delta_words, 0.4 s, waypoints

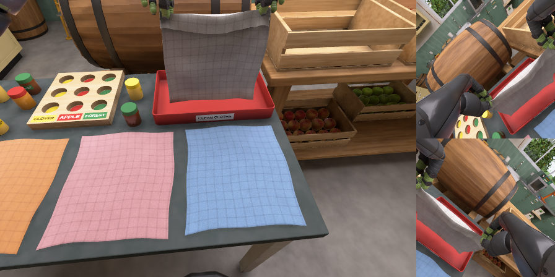R 115 163 484, 0 100 0, -21 0 98, 0, tips 15 43 122, 16 55 126, 4 54 124, -13 49 122, -27 50 109. L -84 162 470, 0 100 0, -6 0 -100, 0, tips 15 -38 125, 21 -51 126, 5 -49 125, -12 -47 121, -28 -48 109. Base. Head -3 42. Camera 444, 1 78 63, 100 -1 0

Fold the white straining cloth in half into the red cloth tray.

R right 0t504525487i503481492m500492496r500500500l500501500 Lt504466483i498520491m500507496r500499500l500500500 B500500500
